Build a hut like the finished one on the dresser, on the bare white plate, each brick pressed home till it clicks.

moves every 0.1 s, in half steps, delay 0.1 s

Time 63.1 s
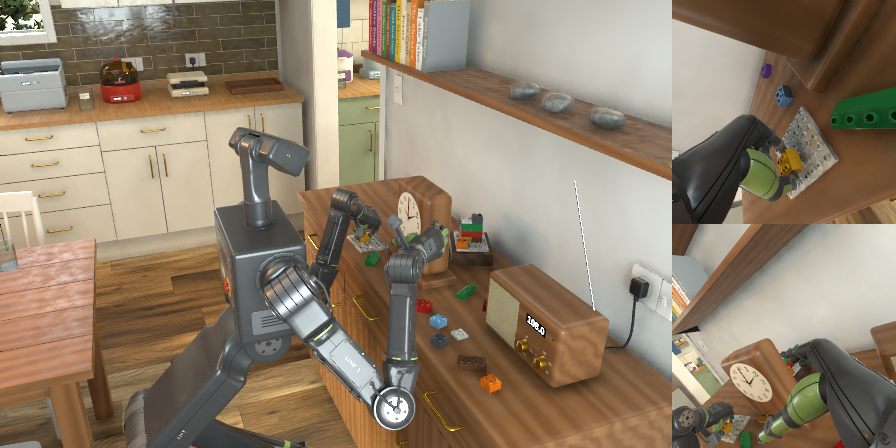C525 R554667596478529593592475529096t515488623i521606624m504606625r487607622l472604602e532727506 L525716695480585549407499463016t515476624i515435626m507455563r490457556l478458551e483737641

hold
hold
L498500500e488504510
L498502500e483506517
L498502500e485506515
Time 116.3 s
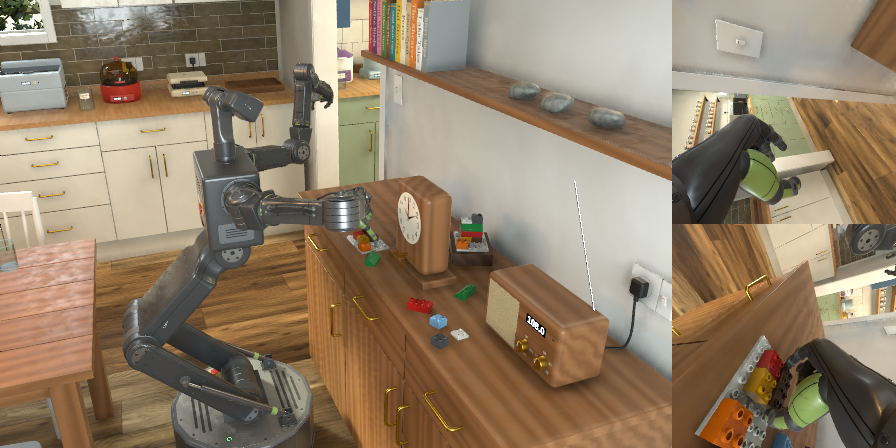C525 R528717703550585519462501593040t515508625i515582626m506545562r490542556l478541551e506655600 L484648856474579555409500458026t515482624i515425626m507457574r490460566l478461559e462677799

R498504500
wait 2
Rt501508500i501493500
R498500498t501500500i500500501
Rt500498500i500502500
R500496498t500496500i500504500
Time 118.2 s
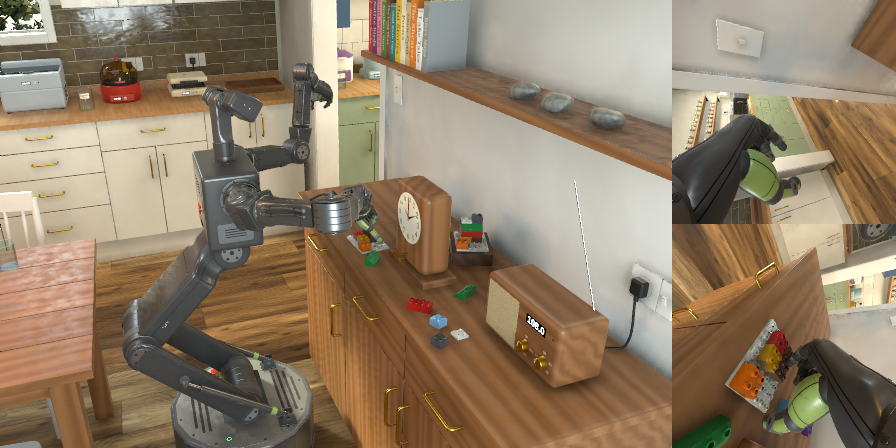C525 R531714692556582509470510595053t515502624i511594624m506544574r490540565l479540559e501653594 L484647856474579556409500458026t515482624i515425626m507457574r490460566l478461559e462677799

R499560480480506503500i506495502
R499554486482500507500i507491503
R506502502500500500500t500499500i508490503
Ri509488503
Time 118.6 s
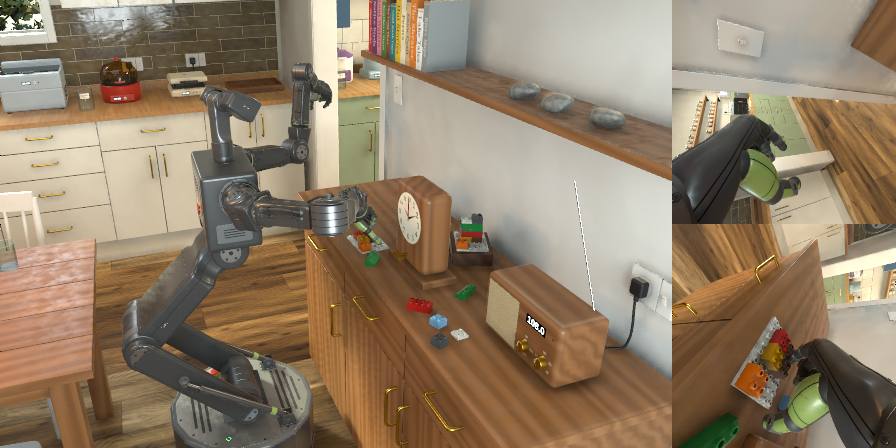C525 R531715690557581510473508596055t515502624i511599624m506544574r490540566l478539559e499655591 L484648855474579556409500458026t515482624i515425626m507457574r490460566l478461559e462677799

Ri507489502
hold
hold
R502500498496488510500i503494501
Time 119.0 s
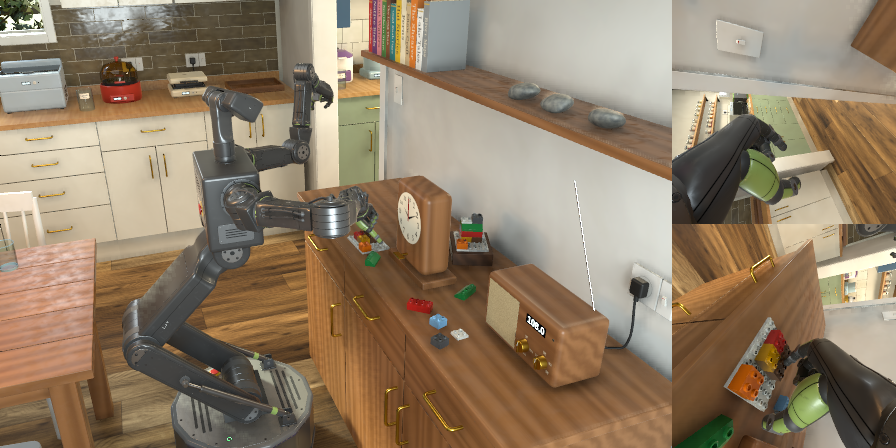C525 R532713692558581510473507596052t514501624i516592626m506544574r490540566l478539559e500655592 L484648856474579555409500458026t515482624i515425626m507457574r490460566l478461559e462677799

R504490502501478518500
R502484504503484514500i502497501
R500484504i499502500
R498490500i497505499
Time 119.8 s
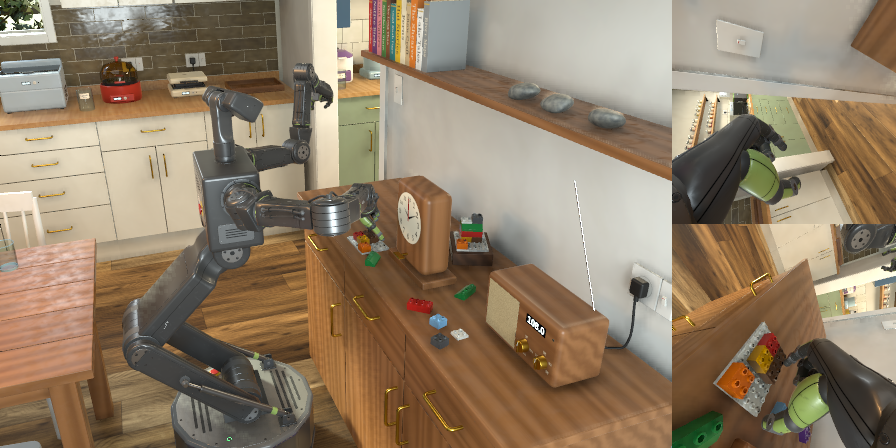C525 R533711692549586516463503593052t515501624i515592626m506544574r490540566l478539559e500653592 L484648856474579555409500458026t515482624i515425626m507457574r490460566l478461559e462677799

R498496498t500505500i500496500
R499488486500506500500t500502500i500499500
R501480470500512500500t501507500i501494500m500500498r500501499l501500499
R500484444500518500500t500504500i500497500m500499500r500501500l501500500
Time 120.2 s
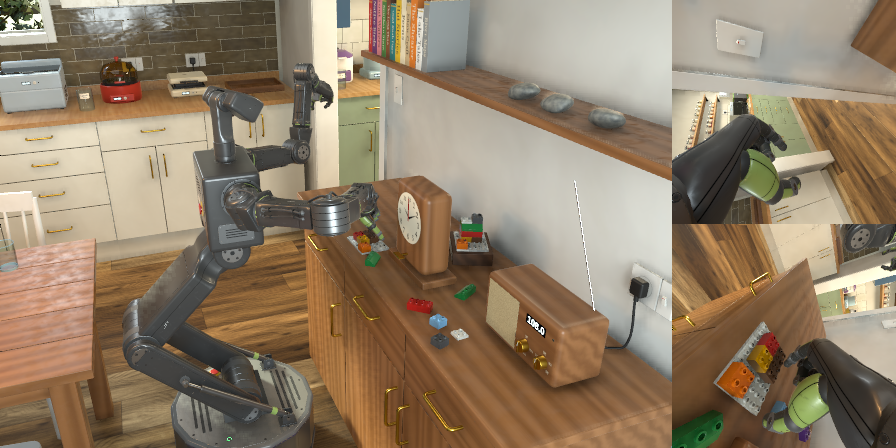C525 R533710691550586515466504594049t515503625i515590626m506544574r490540566l478539559e497653590 L484648856474579555409500458026t515482624i515425626m507457574r490460566l478461559e462677799

R501492418500522500500t500504500
R502498394500524500500t500504500i500497500m500500501r500500501e423532425
R501500380500528500500i500497500r500499500
R499500374500532500500t501508500i501491500m500500497r500500497l500501498
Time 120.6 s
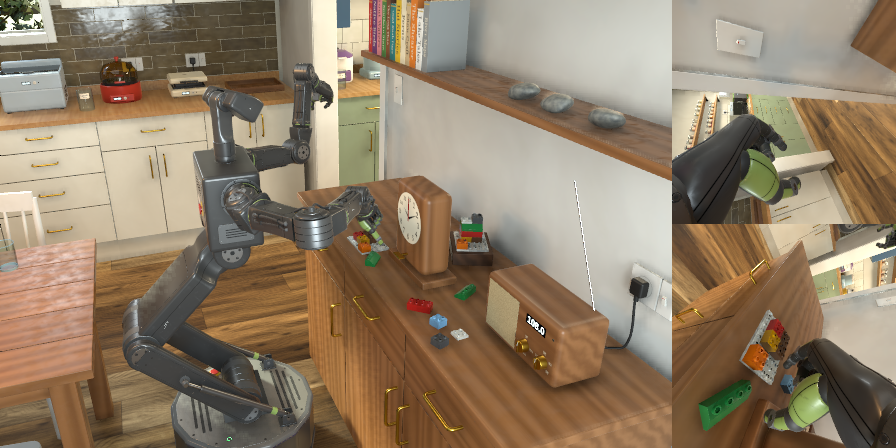C525 R533708671552585507482503598041t515509625i515585626m506543574r490541566l479539559e481661574 L484648856474579555409500458026t515482624i515425626m507457574r490460566l478461559e462677799

R501498372500534500500t500501500i500499500m501500500r500500499l499500500
R507494372500536500500t500507499i500493499m500500499r500500499l500500499
R511494373500538500500t499497500i499503500m500500502r500500502l500500501
R525496375498542500500e429550485
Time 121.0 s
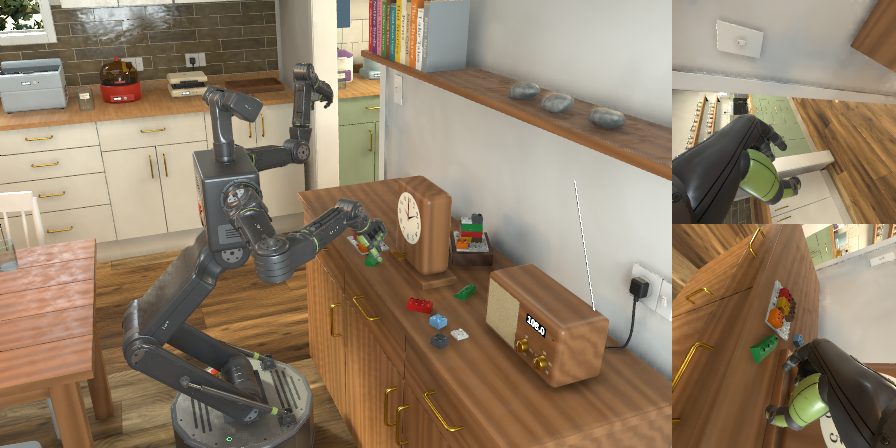C525 R534708642552585494509502600032t515514624i515579625m506543573r490540565l478539559e458675565 L484648855474579555409500458026t515482624i515425626m507457574r490460566l478461559e462677799

R541500378498544500500t500496500m500500501l500500501e454540494
R557502384500544498500
R568502389500542498500
R574500391500542498500
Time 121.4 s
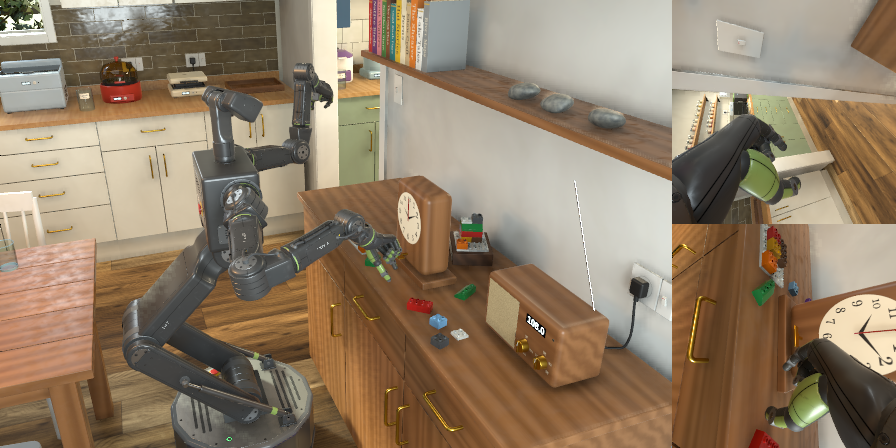C525 R544708615547585478540501592038t515511624i515583626m506543574r490540566l478539559e452679564 L484648855474579556409500458026t515482624i515425626m507457574r490460566l478461559e462677799

R576496395498542498500
R570490401498538498500
R564486409500534496500e528486505
R553490424500528496500e526488505
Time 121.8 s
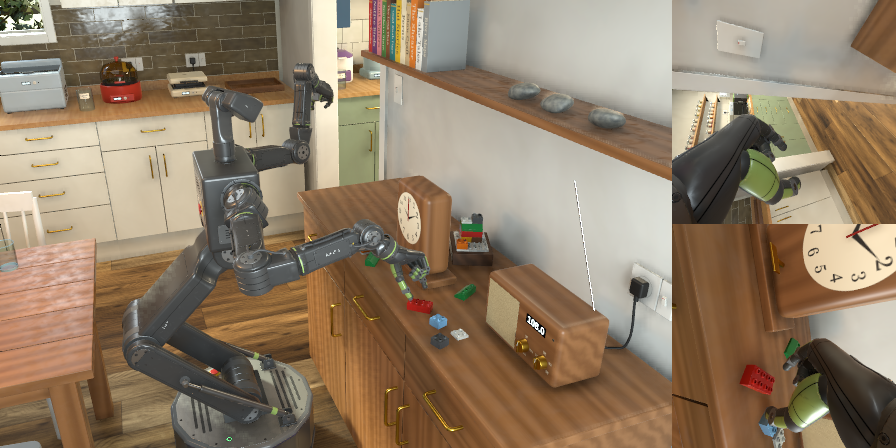C525 R559708592539585466565501576038t515511624i515583626m506543574r490540566l478539559e457676564 L485648855474579556409500458026t515482624i515425626m507457574r490460566l478461559e462677799

R542496438498524498500e522488505
R528508457498518498500
R515514475498514498500
R506512490
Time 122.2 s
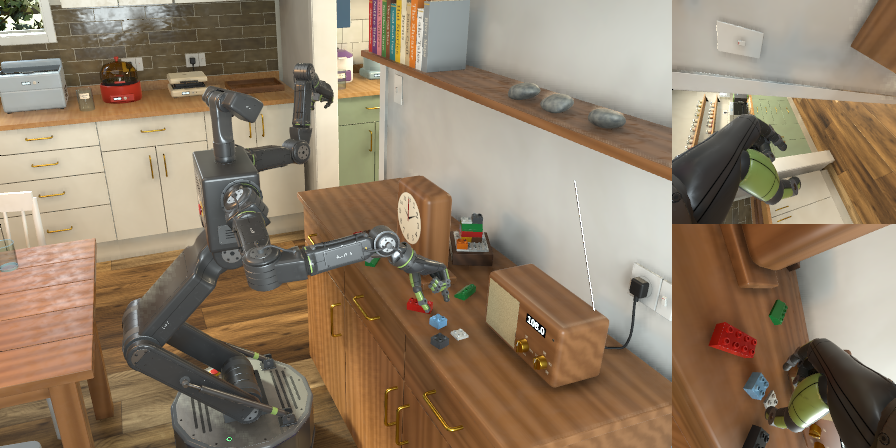C525 R567709579534585460577500564038t515511624i515583626m506543574r490540566l478539559e461674565 L485648855474579556409500458026t515482624i515425626m507457574r490460566l478461559e462677799

hold
hold
hold
hold
R496496502
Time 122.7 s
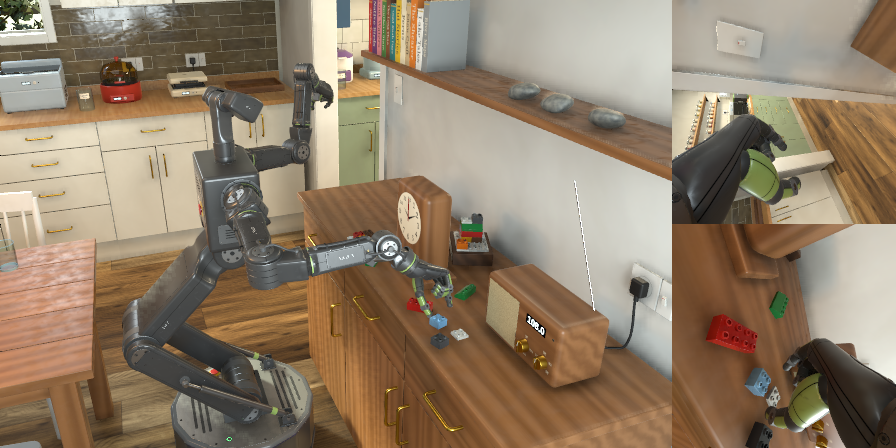C525 R568711578533585458578500563038t515511624i515583626m506543574r490540566l478539559e461674565 L485648855474579556409500458026t515482624i515425626m507457574r490460566l478461559e462677799

R496494504
hold
hold
hold
R498510502t500506500i500497499
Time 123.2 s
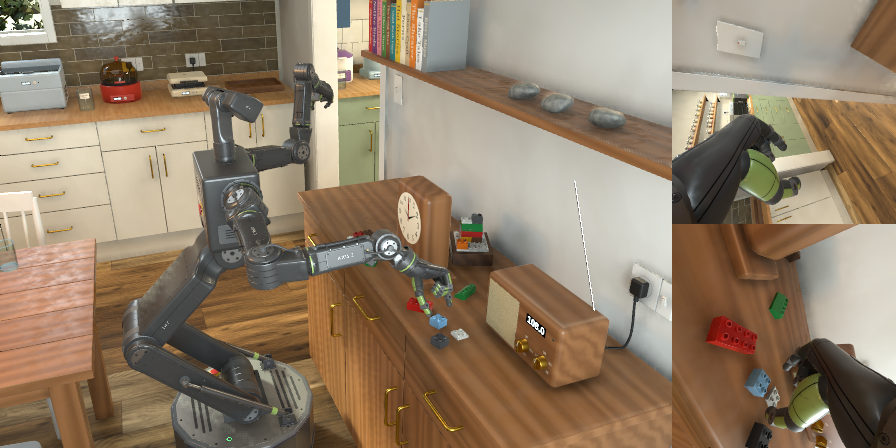C525 R567710579533585458578500563038t515511624i515583626m506543574r490540566l478539559e461674565 L485648855474579556409500458026t515482624i515425626m507457574r490460566l478461559e462677799

R496524504502500500500
R496530504t500506500i500495500
R496530502t500504500i500495500
R498524500t500503500
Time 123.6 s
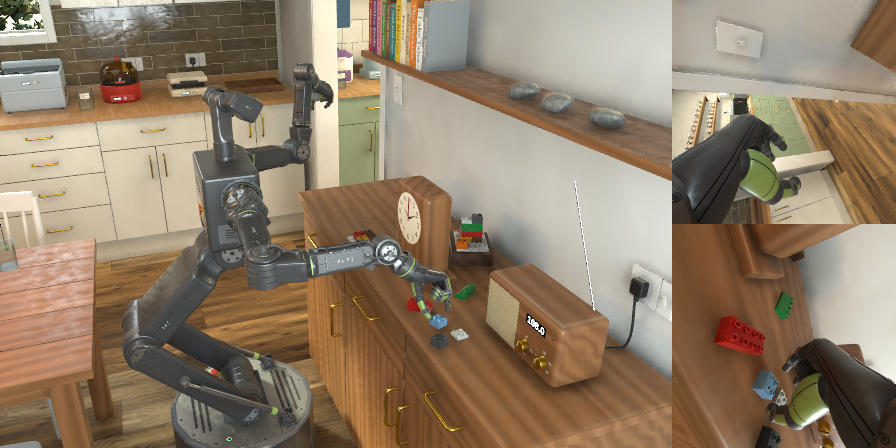C525 R567716579533585459578500563030t515516624i515579625m506543574r490540566l478539559e461674565 L485648855474579556409500458026t515482624i515425626m507457574r490460566l478461559e462677799

R498516500t500503500i500495500
Rt500503500i500495500
R498500502t500504500
R498500502i500495500
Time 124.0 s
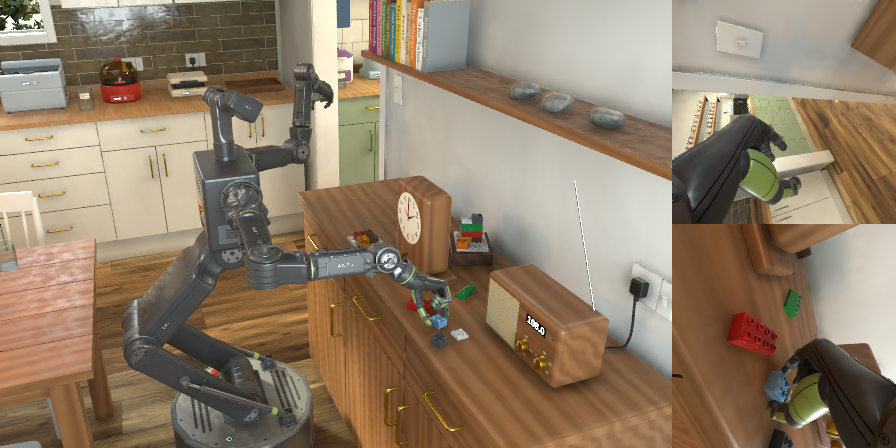C525 R567719579533585459578500563024t515520624i515573625m506543574r490540566l478539559e461674565 L485648855474579556409500458026t515482624i515425626m507457574r490460566l478461559e462677799

Rt500504500i500495500
R498500500t500504500
Rt500504500i500495500
Rt500504500i500495500
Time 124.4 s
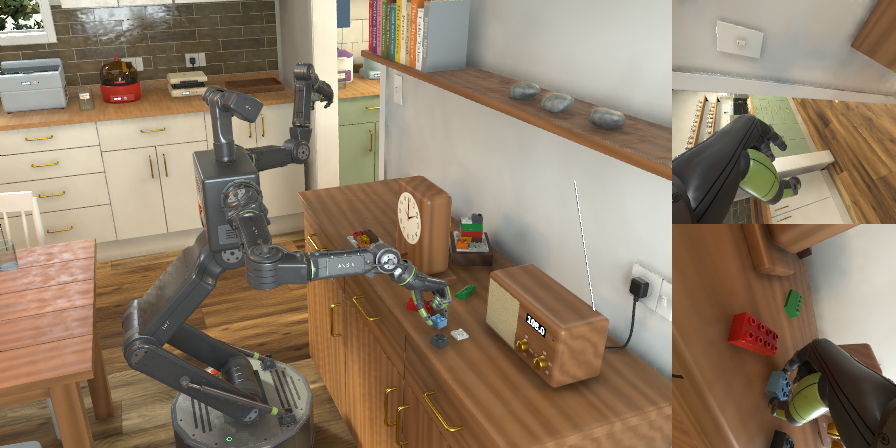C525 R567720579533585459578500563018t515524624i515569625m506543574r490540566l478539559e461673565 L485648855474579556409500458026t515482624i515425626m507457574r490460566l478461559e462677799

Rt500503499i500496499r500500499
Rt501508498i502492498m500500497r500500497l501500498
Rt501513497i502487496
R496494502t501514497m500500497r500500497l501500497
R492480508t501514497i501486497m500500497r500500497
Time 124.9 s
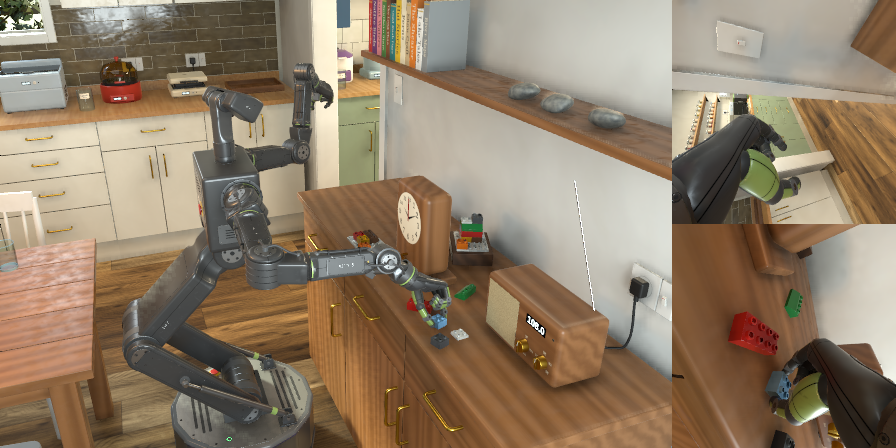C525 R567720579533585459578500563015t515525624i515567625m506543572r490540564l479539558e461674565 L485648855474579556409500458026t515482624i515425626m507457574r490460566l478461559e462677799

R487462521500504500500m500500497l501500497
R474454545500506502500m500500497r500500497
R461456568500506502500i502487496m500500497r500500497l500500498
R453462582500508504500m500500497l500500498
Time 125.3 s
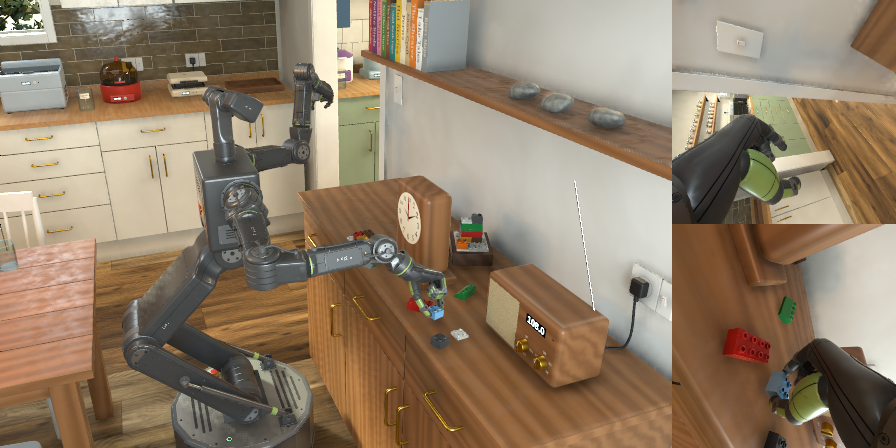C525 R563713586531585458580500561015t515525624i515567626m507544568r491540560l480539555e459674565 L485648855474579556409500458026t515482624i515425626m507457574r490460566l478461559e462677799

R448468588500508504500m500500497r500501497l500500498
R444470590498508504500
R444470588498508504500m500500497l500501499
R444466588500506502500m500501498r499501499l500501499
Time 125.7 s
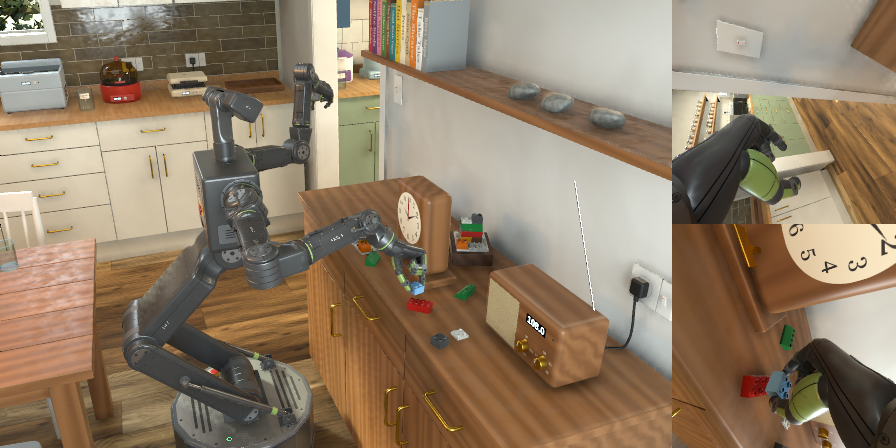C525 R552706605527586456583503556015t515525624i515566625m507544565r491541558l479539553e462672565 L484648855474579556409500458026t515482624i515425626m507457574r490460566l478461559e462677799

R444466588500506502500
R444468588
R446472590500504502500m500501499r500501499l500501499
R452478594e565444535
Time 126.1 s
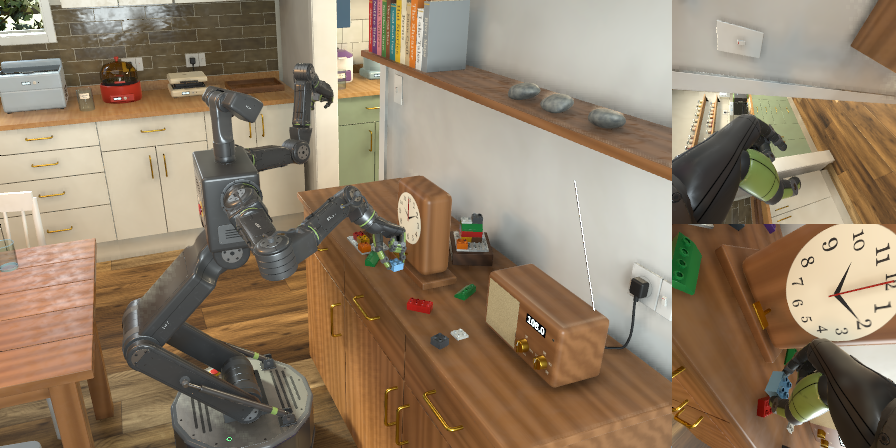C525 R540699625525586455585503553016t515525624i515566625m507545563r490542557l479540552e472666569 L484648855474579556409500458026t515482624i515425626m507457574r490460566l478461559e462677799

R458484598500502502500
R466490601500502500500
R472504605500502500500
R480510605500502500500e586438599
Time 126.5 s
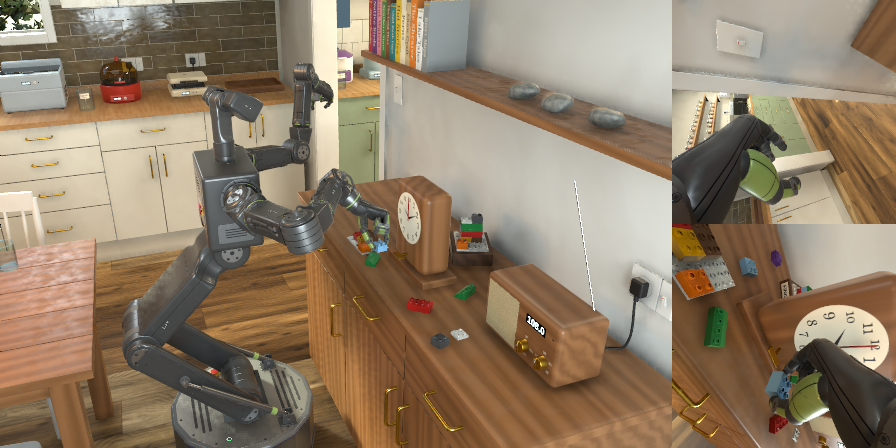C525 R532697647524586454586504551016t515525624i515566625m507545562r490542556l478541551e490651583 L484648856474579556409500458026t515482624i515425626m507457574r490460566l478461559e462677799

R484514605e579446611
R488518605502502500500e571462619
R492518606502504500500e563472624
R494516606502506498500
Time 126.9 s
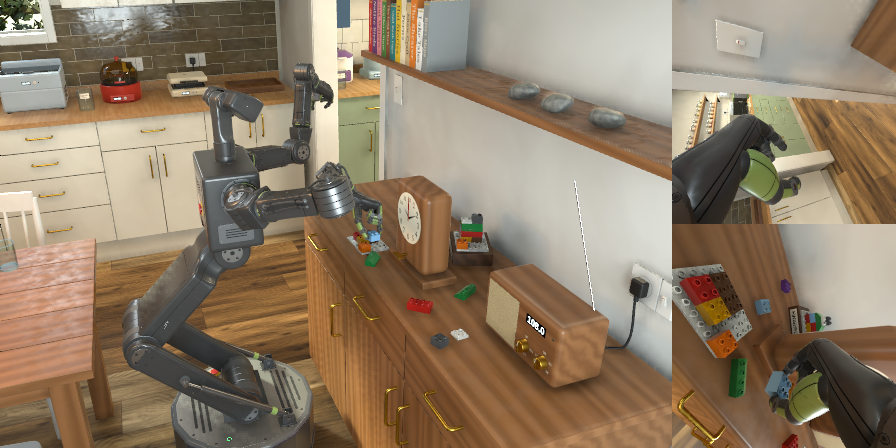C525 R529701670523586454587504550016t515525624i515566625m507545562r490542556l478541551e506642609 L484648856474579556409500458026t515482624i515425626m507457574r490460566l478461559e462677799

R494514606500506498500
R494514604500508498500
R496512600502508496500
R495514586502508496500e508506602
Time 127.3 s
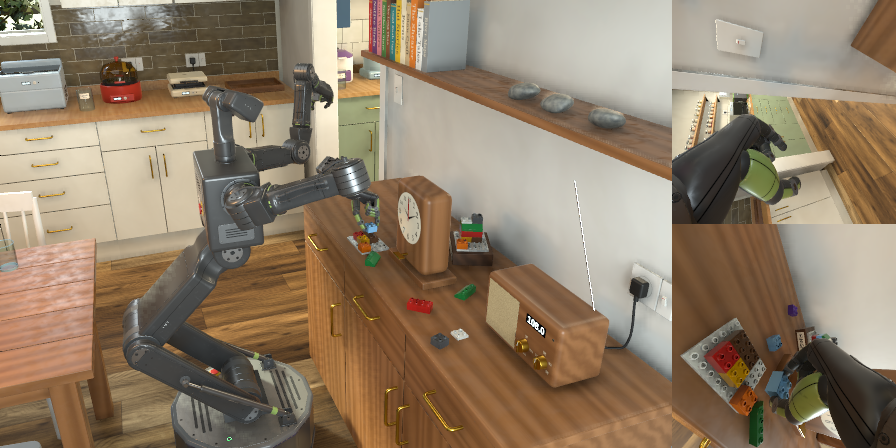C525 R528704694521585452590503544016t515525624i515566625m507545562r490542556l478541551e514642637 L484648856474579555409500458026t515482624i515425626m507457574r490460566l478461559e462677799

R495516568502508498500e501508586
R498520542500506498500
R499522522500504498500
R498514508
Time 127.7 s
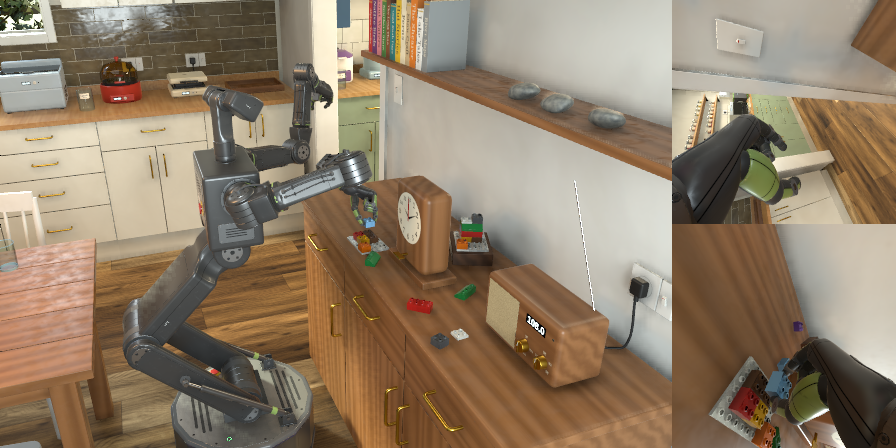C525 R528709708520585451592501539016t515525624i515566625m507545562r490542556l478541551e514644651 L484648856474579555409500458026t515482624i515425626m507457574r490460566l478461559e462677799

hold
R500498496
hold
hold
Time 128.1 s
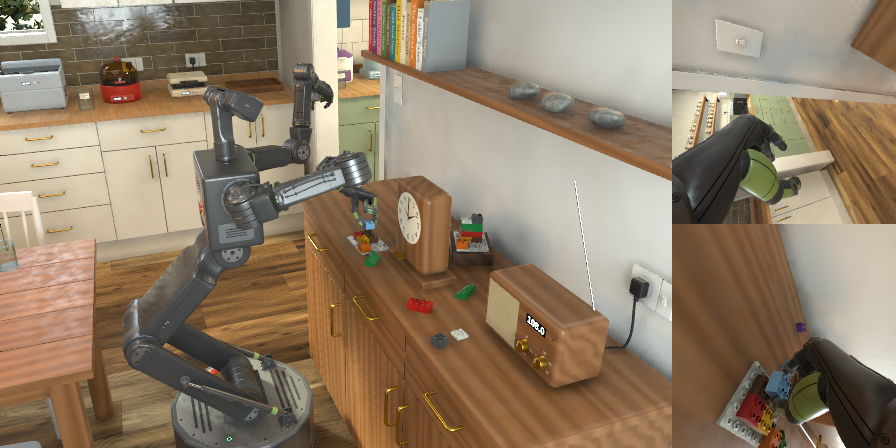C525 R528710708520585451592501539016t515525624i515566625m507545562r490542556l478541551e514644651 L484648856474579555409500458026t515482624i515425626m507457574r490460566l478461559e462677799

hold
R500498496
R500498494
hold
hold
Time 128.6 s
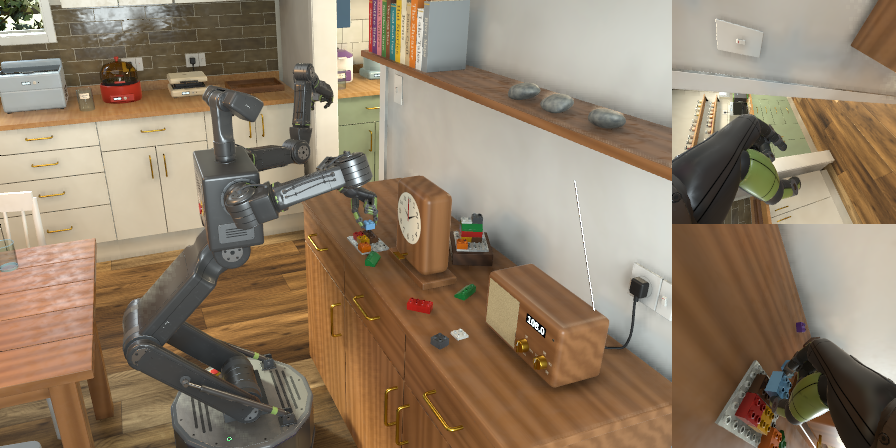C525 R528710708520585451592501539016t515525624i515566625m507545562r490542556l478541551e514644651 L484648856474579555409500458026t515482624i515425626m507457574r490460566l478461559e462677799

hold
R498504492502502500500
R496508488504502500500
R496506490
R498504494
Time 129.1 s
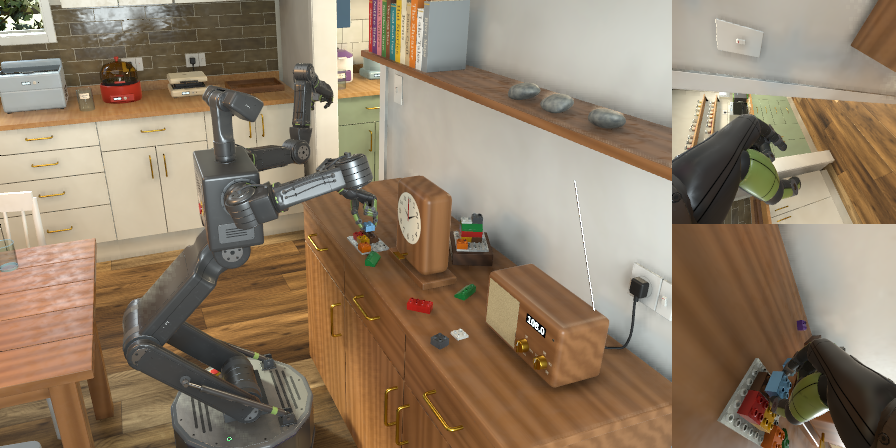C525 R528712707519586453592500538016t515525624i515566625m507545562r490542556l478541551e515645649 L484648856474579555409500458026t515482624i515425626m507457574r490460566l478461559e462677799

hold
hold
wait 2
R500500496500502500500
R500502496
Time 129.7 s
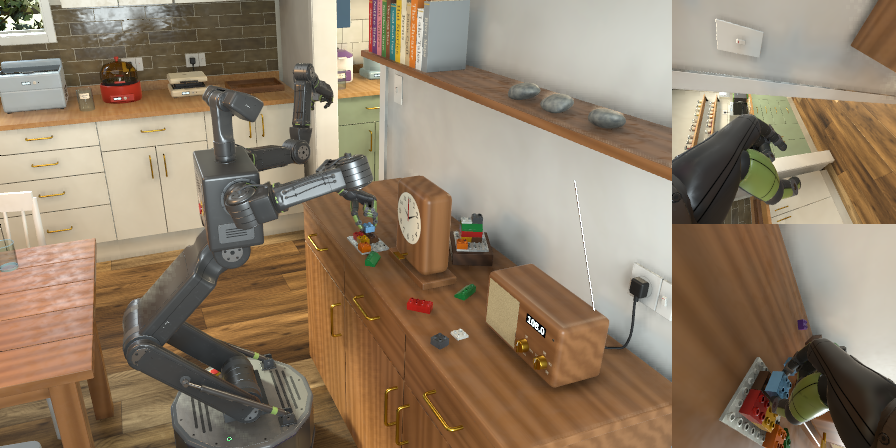C525 R528712706519586452593500538016t515525624i515566625m507545562r490542556l478541551e515646649 L484648856474579555409500458026t515482624i515425626m507457574r490460566l478461559e462677799

R498504498
R498504498
R498502498
hold
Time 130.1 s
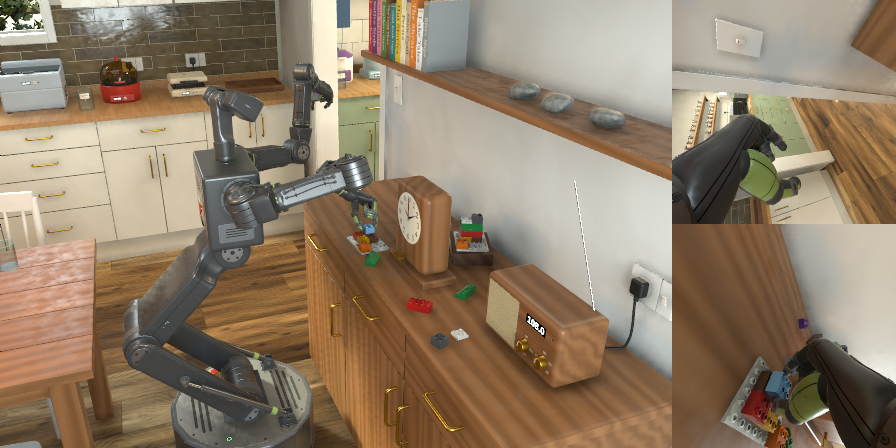C525 R528713707519586452593500537017t514525624i515567625m507545562r490542556l478541551e515646650 L484648856474579555409500458026t515482624i515425626m507457574r490460566l478461559e462677799

hold
Rt500507499i501493499
Rt501500500i500500501
R500498498t500498500i500502500
R500494498t500496500i500504500
R500480496t500493500i500507499m500499503r500499502l500499501
R496466496i500507500m500499506r500497503l501497503
R484470493t500497500i500504500m500500507r500499506l500498505
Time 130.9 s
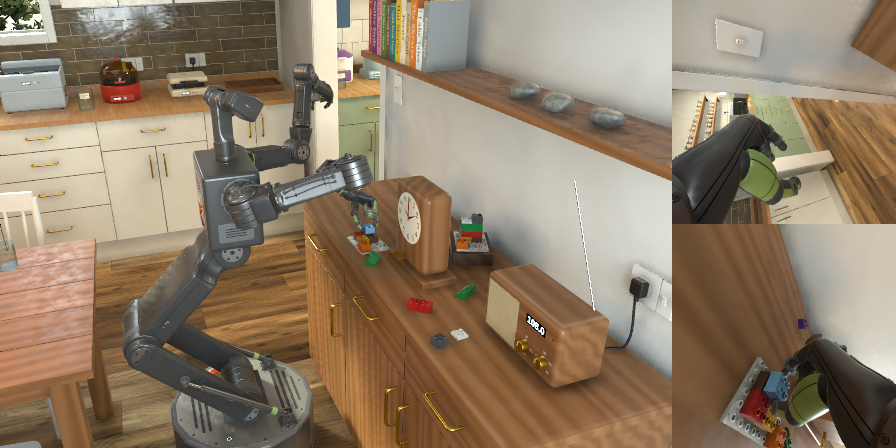C525 R528711706519586452593500537024t514520624i515573625m507545564r490542557l478541551e514644649 L484648856474579555409500458026t515482624i515425626m507457574r490460566l478461559e462677799

R471480487m500500506r500499504e494482498
R467492485m500500505r500500503l501500503e490474502
R471502487m500499504r500500502l501500502e488474508
R484510493498500502500t501500500m500499503r500500502e494488508
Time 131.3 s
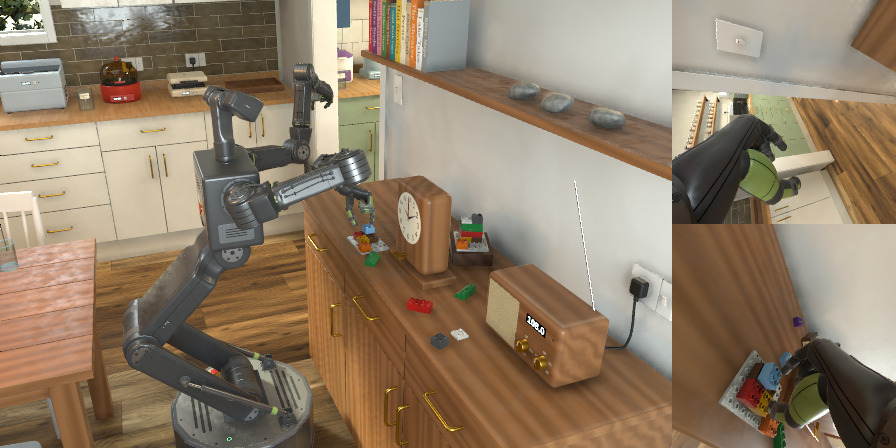C525 R522708704519586452593500537027t514518624i515575625m507544572r490540562l479539556e513639649 L484648856474579555409500458026t515482624i515425626m507457574r490460566l478461559e462677799

R494516496r500500502l500500502e500504508
R498520496500502504500r500500502e504512506
R496522494498502504500i501500500r500500502l500500502
R496526492498502504500r500500502
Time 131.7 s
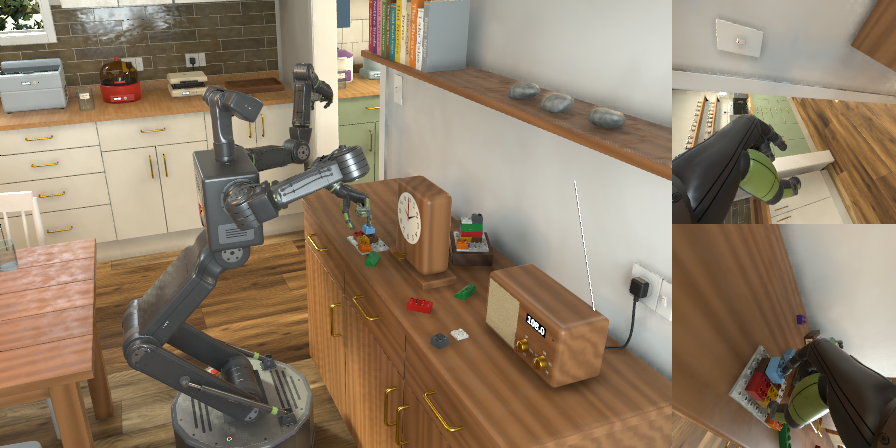C525 R521710704518586452593501536027t515518624i514575625m507543574r490540564l479539558e513640650 L484648856474579555409500458026t515482624i515425626m507457574r490460566l478461559e462677799

R496530492498502506500i502500500
R498532492i502499501
R498526492
R502498494498496508500i503498502
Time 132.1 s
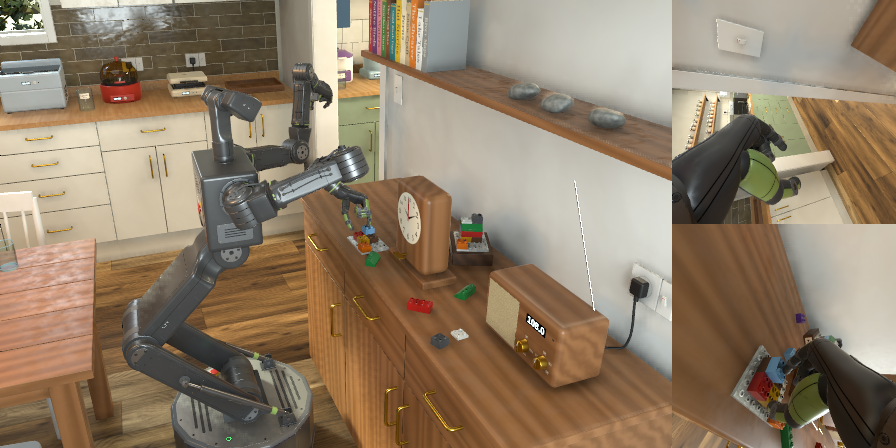C525 R521710704519586452594499535027t515518624i514576624m507543574r490540566l479539559e513640651 L484648856474579555409500458026t515482624i515425626m507457574r490460566l478461559e462677799

R508472498500496504500
R508470500500498502500
Ri500500499
Ri499501499
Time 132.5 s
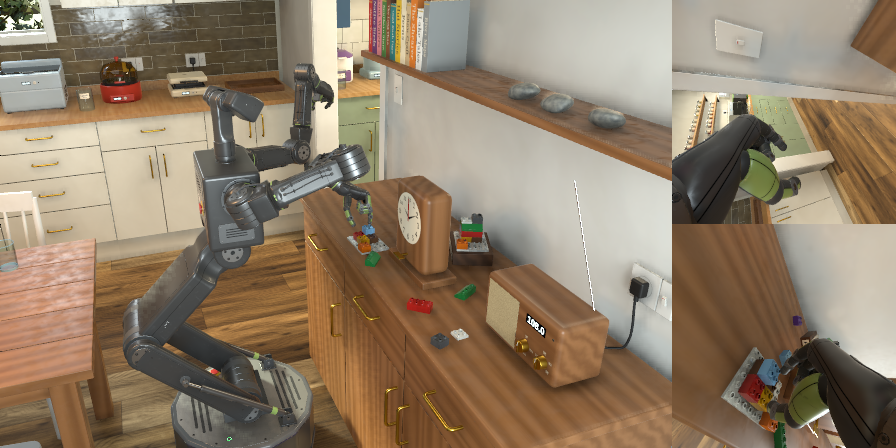C525 R522706704519586452593500537026t515518624i516574626m507543574r490540566l479539559e512638649 L485648856474579555409500458026t515482624i515425626m507457574r490460566l478461559e462677799

R498496498
R502496498t500495500i499507500
R510488496500504500500t500492500i500508500
R522482493500508500500t500493500i500507500
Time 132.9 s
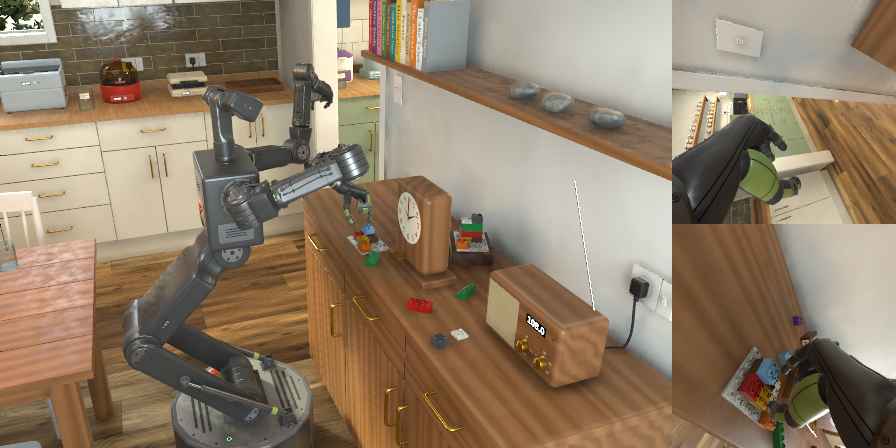C525 R522706704518586452593501537030t515516624i515578625m507543574r490540566l479539559e512638648 L484648856474579555409500458026t515482624i515425626m507457574r490460566l478461559e462677799

R544490490500512500500i500503500
R562504489498514498500
R566510489498516498500e504510502
R564508489500516500500
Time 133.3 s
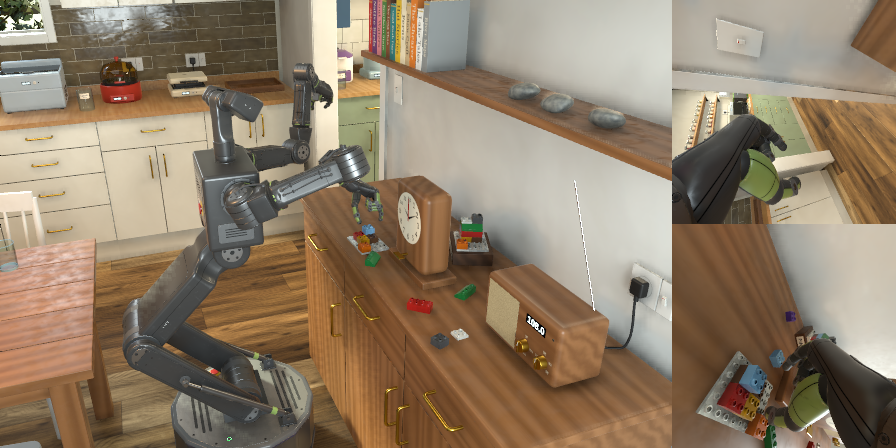C525 R533705702514585449596501528038t515510624i515583625m507543574r490540566l479539559e513639647 L484648856474579555409500458026t515482624i515425626m507457574r490460566l478461559e462677799

R566506487500516498500
R570506487500516498500
R570502487500516498500
R564504489500514498500
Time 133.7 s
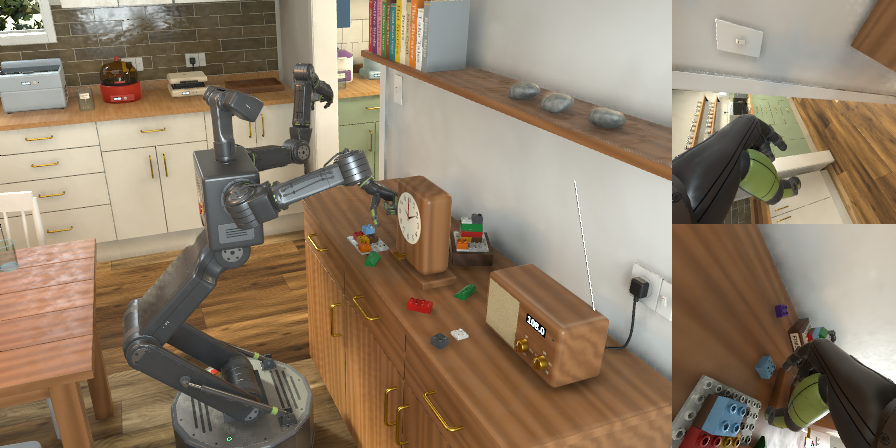C525 R548707700507585448599501515038t515510624i515583625m507543574r490540566l479539559e514643648 L484648856474579555409500458026t515482624i515425626m507457574r490460566l478461559e462677799

R544514492500510498500
R524522493500506498500
R508514496e500506508
R500504496
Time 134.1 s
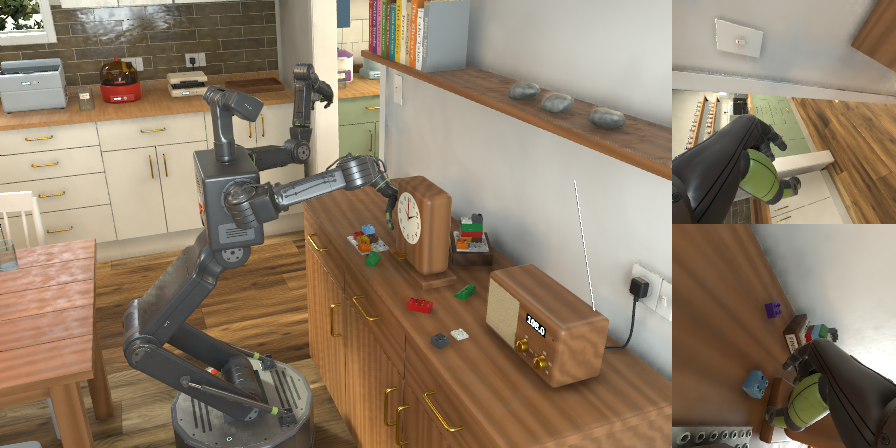C525 R556710699504585447600500508038t515510624i515583625m507543574r490540566l479539559e515646650 L484648856474579555409500458026t515482624i515425626m507457574r490460566l478461559e462677799

R498498498
hold
R498500498t500506500i500495500
R496512498500502500500
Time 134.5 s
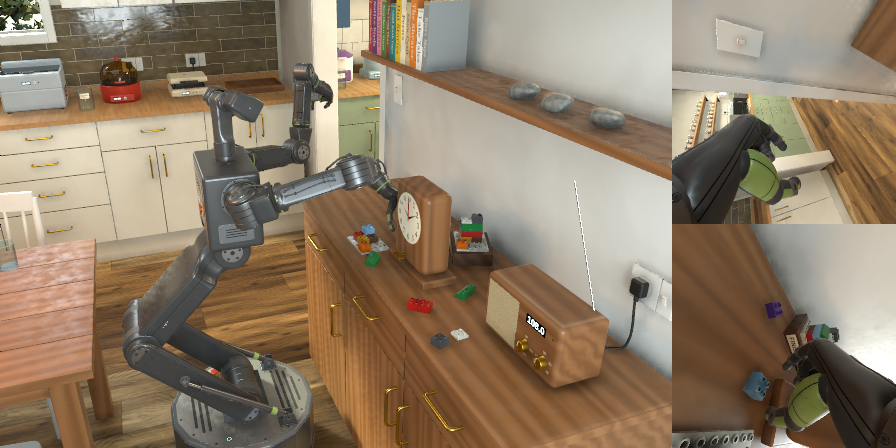C525 R556710699504585447600500508037t515511624i515582625m507543574r490540566l479539559e515646650 L484648856474579555409500458026t515482624i515425626m507457574r490460566l478461559e462677799

R494524496i500495500
R494530496t500504500i500495500
R496530496502500500500t500503500i500495500
R498524498t500503500i500495500
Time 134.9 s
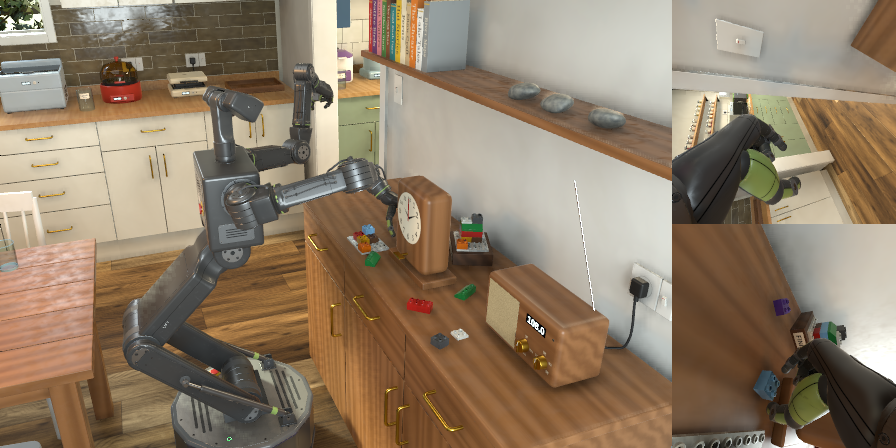C525 R555717699504585447600500507027t515517624i515575625m507543574r490540566l479539559e516649650 L484648856474579555409500458026t515482624i515425626m507457574r490460566l478461559e462677799

R498518498t500504500i500495500
R498508498t500504500i500495500
R498502498t500504500i500495500
R498502498t500504500i500495500
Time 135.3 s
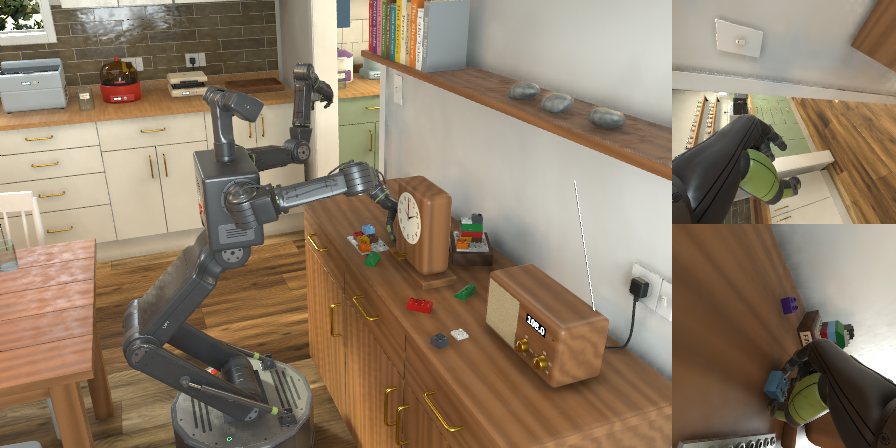C525 R555720699504585447600500507020t515522624i515570626m507543574r490540566l479539559e516651651 L484648856474579555409500458026t515482624i515425626m507457574r490460566l478461559e462677799

Rt500504500i500495500
Rt500504500i500495500
R500500498t500503499i500497499
Rt501508498i501492497m500500498r500500498l500501499
R498500496t501514497i502487496m500500497r500500497l501500497
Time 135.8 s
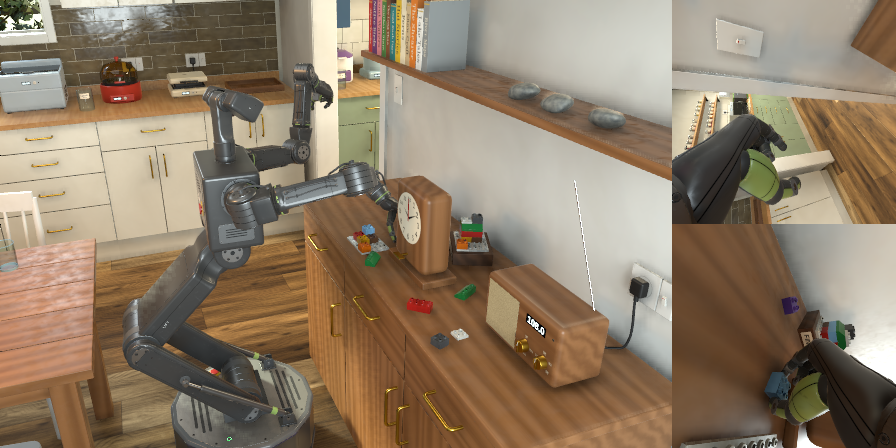C525 R555720699504585447600500507017t515523624i515566625m507543573r490540566l479539559e516651651 L484648856474579555409500458026t515482624i515425626m507457574r490460566l478461559e462677799

Rt501515497i502486496m500500497
Rm500500497r500500497l501501497
R498496498m500500497r500500497l501501497
R496482498500492500500m500500497
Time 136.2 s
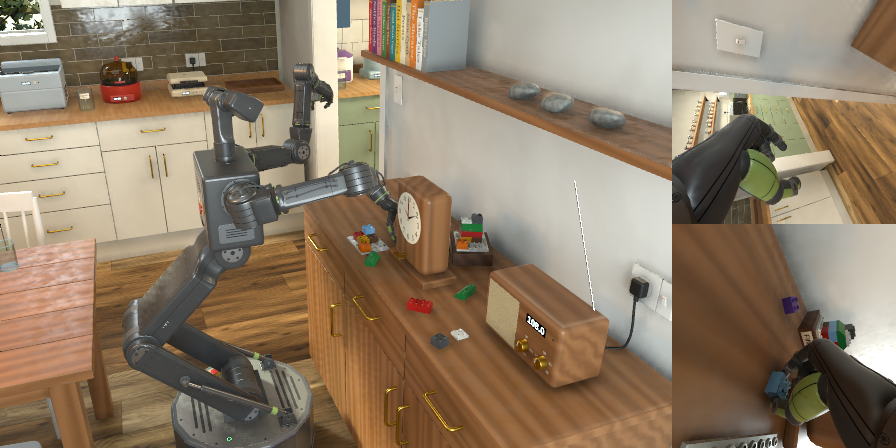C525 R555720699504585447600500507015t515525624i515566625m507543569r490540562l479540556e516651651 L484648856474579555409500458026t515482624i515425626m507457574r490460566l478461559e462677799

R494466498500482500500m500500497r500500497l500500498
R486464499500470502500e495468470
R480468499500460504500m500500497r500501497l500500498e494470460
R474474499500452506500e494476450
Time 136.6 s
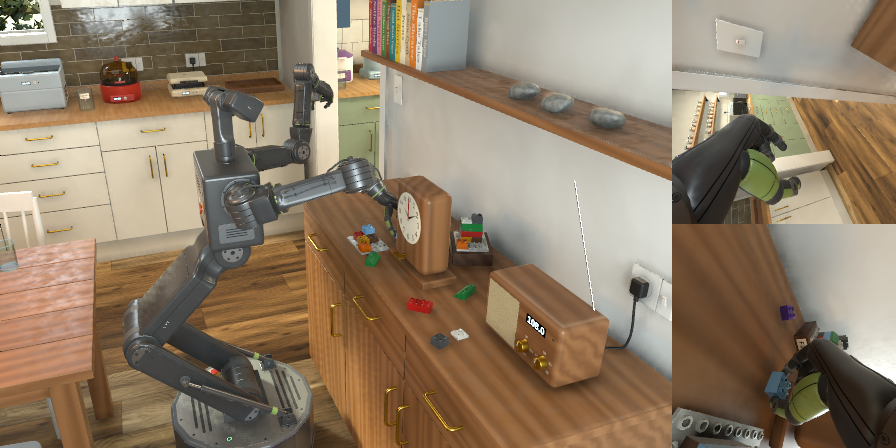C525 R553713699514585449596501528015t515525624i515566625m507544566r491540559l479540553e515645644 L484648856474579555409500458026t515482624i515425626m507457574r490460566l478461559e462677799

R468480501500448506500e494482444
R464480499500446506500m500501498r499501498l500501499e492484440
R464478499500444506500e489488436
R462476500502444504500e487490434
